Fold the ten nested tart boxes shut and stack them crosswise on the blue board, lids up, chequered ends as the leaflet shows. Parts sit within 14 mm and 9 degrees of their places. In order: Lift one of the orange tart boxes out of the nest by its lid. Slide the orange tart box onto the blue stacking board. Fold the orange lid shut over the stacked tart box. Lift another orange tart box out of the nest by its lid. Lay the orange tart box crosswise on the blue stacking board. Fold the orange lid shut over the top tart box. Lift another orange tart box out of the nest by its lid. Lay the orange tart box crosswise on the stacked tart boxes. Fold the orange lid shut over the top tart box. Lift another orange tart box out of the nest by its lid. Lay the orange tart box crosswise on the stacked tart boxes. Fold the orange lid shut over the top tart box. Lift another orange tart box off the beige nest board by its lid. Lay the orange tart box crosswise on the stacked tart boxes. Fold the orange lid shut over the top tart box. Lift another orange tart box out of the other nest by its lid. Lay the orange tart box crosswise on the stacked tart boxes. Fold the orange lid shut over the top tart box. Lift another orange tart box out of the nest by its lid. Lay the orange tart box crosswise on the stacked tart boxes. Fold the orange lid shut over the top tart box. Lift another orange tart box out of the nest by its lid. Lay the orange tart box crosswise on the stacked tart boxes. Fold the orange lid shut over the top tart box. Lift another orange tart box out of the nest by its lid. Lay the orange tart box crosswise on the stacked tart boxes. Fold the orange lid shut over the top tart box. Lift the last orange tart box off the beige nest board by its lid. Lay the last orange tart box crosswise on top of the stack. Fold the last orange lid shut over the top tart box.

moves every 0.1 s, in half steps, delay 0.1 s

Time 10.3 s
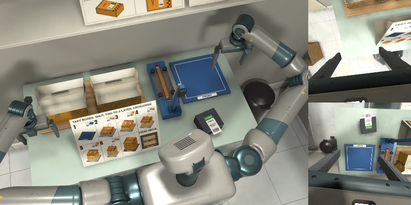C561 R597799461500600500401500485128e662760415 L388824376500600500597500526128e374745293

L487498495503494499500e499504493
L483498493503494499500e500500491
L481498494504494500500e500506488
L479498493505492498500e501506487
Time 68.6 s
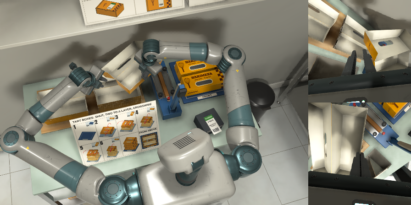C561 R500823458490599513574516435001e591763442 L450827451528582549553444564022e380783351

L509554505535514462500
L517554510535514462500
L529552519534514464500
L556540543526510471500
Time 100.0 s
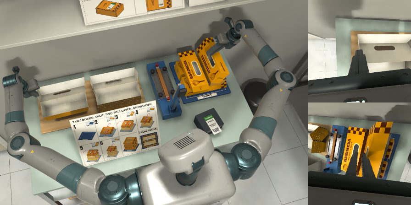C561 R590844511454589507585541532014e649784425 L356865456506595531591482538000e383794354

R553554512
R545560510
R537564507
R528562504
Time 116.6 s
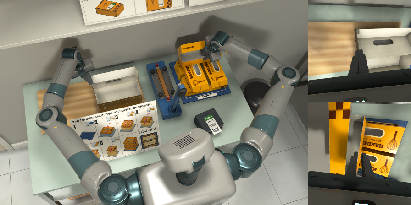C561 R583840506490592538524539411014e654773423 L428860473520598507590478537000e405793383

R488400549 Le506496506
R476434587 L498496499
R468466613
R466488621 L500496496500500496500
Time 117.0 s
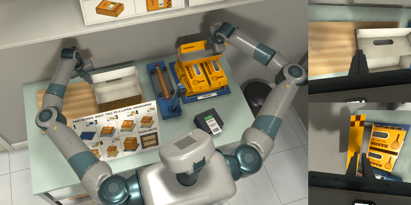C561 R581825515489591540524542412014e646767427 L427860473521598507590478537000e405792383

R470506602
R479520573
R492526526
R504530484
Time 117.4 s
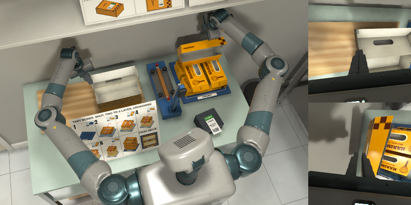C561 R576826531489591540524541412014e634769434 L427860473522597507590477536000e404792382

R514534455
R517540441
R516546440
R514552443
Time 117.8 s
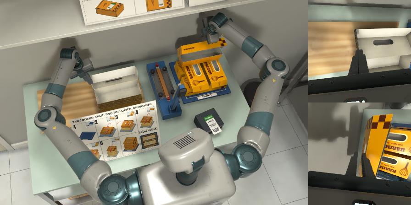C561 R578832525489591541524542413014e641772430 L427860473522597507590477536000e404793382

R511560453
R508564461
R507560472
R506554478e504522498
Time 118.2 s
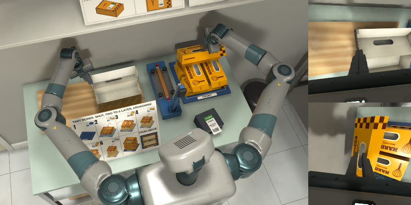C561 R580841518489591541524542413014e647776428 L427860473522597507590477536000e404793382

R503544486e496514502
R501536489e493510505
Re494510503 L502492497498500503500
L501488498497500510500
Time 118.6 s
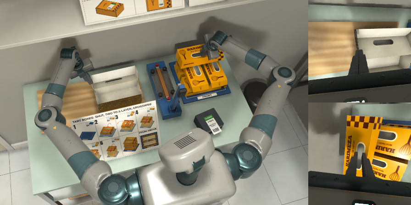C561 R581849516489591541524542412014e647778427 L427860473522597507590477536000e404793382

R500490491 L504486498496500511500
R503476486 L504490498497500510500
R505456480 L504494498499500506500
R506440473 L502496497500500504500
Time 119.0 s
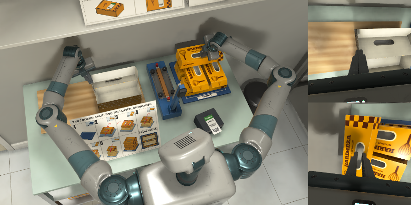C561 R581848515489591541524542412014e649777426 L428858473516599505591484537000e406791384

R504442472 L502498497500500504500
R504450477 L502498497500500504500
R502468485 L501498498499500506500
L501498498
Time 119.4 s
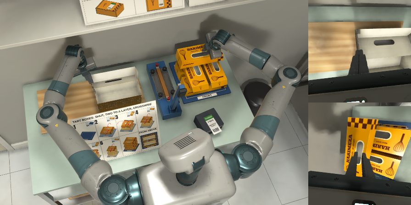C561 R582839511489591541524542413014e651774424 L428858473513599505592486537000e407790385

L499490497501500498500
L499480497502500492500
L499462497501498489500
L504448498501498489500
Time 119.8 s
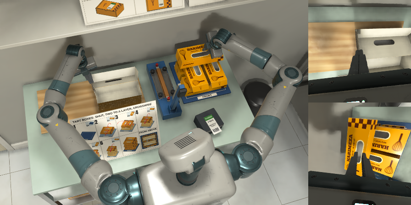C561 R582838511489591540524542412014e652774424 L428857473514599505592485537000e406790384

L507450499
L508460498502500497500
L507476499
hold
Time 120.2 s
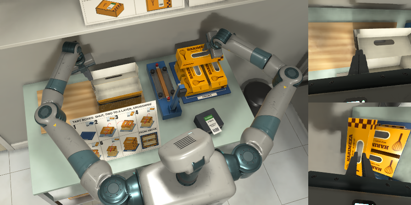C561 R582838511489591541524542412014e652773424 L429850473517598506591482537000e405787384

L501494498500500500500
hold
hold
L500498496
R498488487500498500520 L503486495
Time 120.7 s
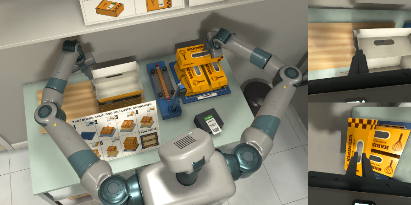C561 R582838511489591540524542412014e652774424 L429849474517598506591482537000e406787384

R492476473498494499500 L506464490502498501500e498478503
R485456450495488497500 L526442478503492502500
R476438424493480496500 L556428458506482501500
R471424405490476494500 L581422442508474498500
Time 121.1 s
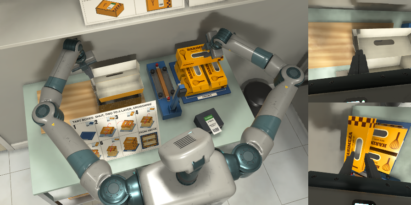C561 R580833505488592538529540413034e653771423 L433842471516598508590482541000e402783382

R467414396490472494500 L598420433509470496500
R466412393487472495500e504454493 L604416435509468496500
R466412393487472495500 L604412437506468497500
R463414394486474492500 L605406445503468495500
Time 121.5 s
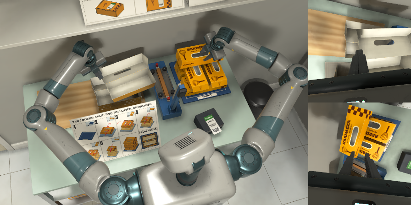C561 R575819488485594531543534417034e656764421 L449829462514598516581479554000e398779377

R456414395488474493500e488468505 L602402450501468494500e519450520
R446416396488474493500e473454512 L604398455498468495500
R435420399488474493500e460448518 L604396455496466495500
R425426405488474493500 L605398454490466497500
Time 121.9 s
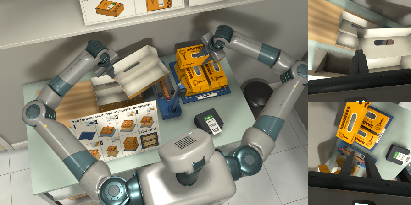C561 R567806472485596523556528422034e653757421 L465813454513597519569477568000e401770381

R412434409489474491500 L606404452488466498500
R401446416489474491500 L596420453488468498500
R392456423491476492500 L582438457489474499500
R385468430491478492500 L558458466491480500500
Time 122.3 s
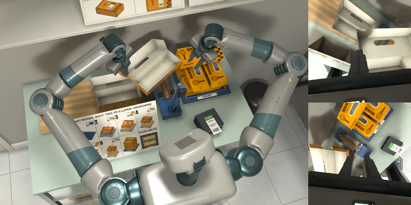C561 R553797459487598516568520429034e641749427 L481800447511598515555481581000e410761388

R381476435492478493500e390464539
R390486442492480493500
R407494454495484497500
R434496470497490498500 L500496496
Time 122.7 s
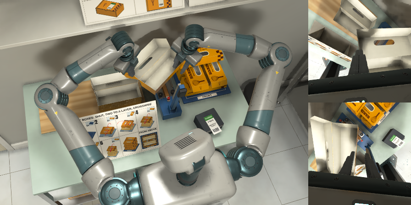C561 R535794450489599510576515437034e625743432 L485797445510599513551484584000e413758390

R464498482
R487498490
hold
hold
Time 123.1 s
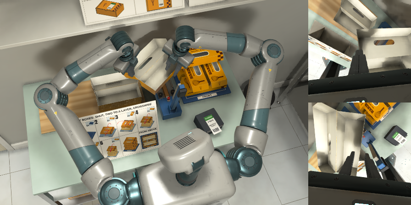C561 R530794448489599509577514438034e621743433 L485797445510599513551484584000e413758390

hold
hold
hold
hold
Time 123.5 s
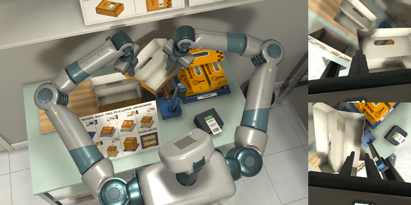C561 R530794448489599509577514438034e621743433 L485797445510599513551484584000e413758390

L499498497
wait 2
R498514499499500497500
R497530501498500496500 L500498500
R496546502497500494500
R495552504497500494500
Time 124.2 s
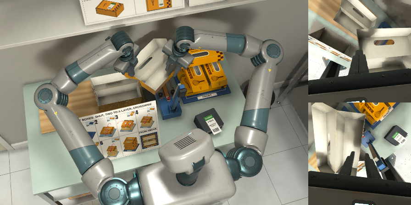C561 R530797448490599508577513438034e620745434 L485797445510599513552484584000e413758390

R495550504
R496542502
R498526499 L500498496
hold
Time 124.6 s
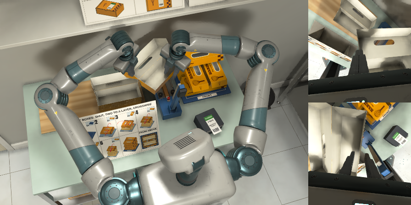C561 R529805449493600507578510438034e618748436 L485797446510599513552484584000e413758390

hold
hold
R499498497500500500466
hold
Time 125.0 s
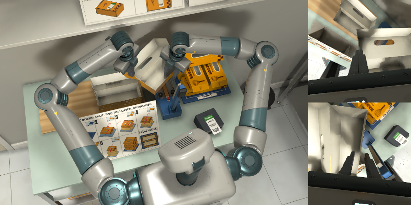C561 R529806449493599507578510438029e618749436 L485797445510599513552484584000e413758390

hold
hold
L502496497502500501522
hold
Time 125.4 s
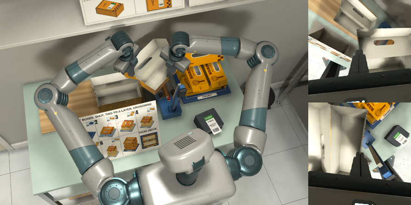C561 R529806449492599507578510438001e618749436 L485797445510599513552484584000e413758390

hold
hold
L498498496
L487488486501500498500
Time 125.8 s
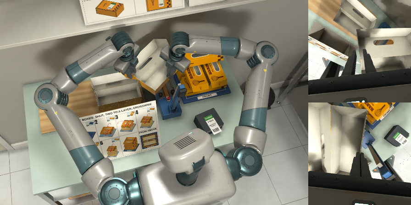C561 R529806449493600507578510438001e618749436 L485797445509599514552483584022e413758390

L475482475502500497500
L465496460509502492500
L460520452518502485500
L471544463528504479500
